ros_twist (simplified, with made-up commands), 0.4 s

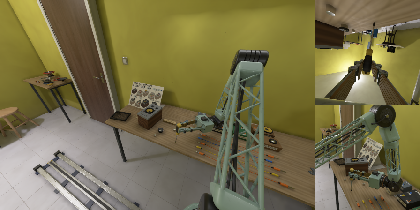R 509 -203 165, 15 99 1, -99 15 0, 32. Base. Head -24 32. Camera 61 175 722, 77 -34 -54, -40 -92 0

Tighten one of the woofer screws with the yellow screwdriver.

twist: {linear: {x: 0.000, y: -0.006, z: -0.001}, angular: {x: -0.27, y: 0.05, z: 0.00}}
gripper: {position: 0.028}
cmd_vel: {linear: {x: 0.000, y: 0.000}, angular: {z: 0.000}}
head: {pan: 0.00, tilt: 0.00}
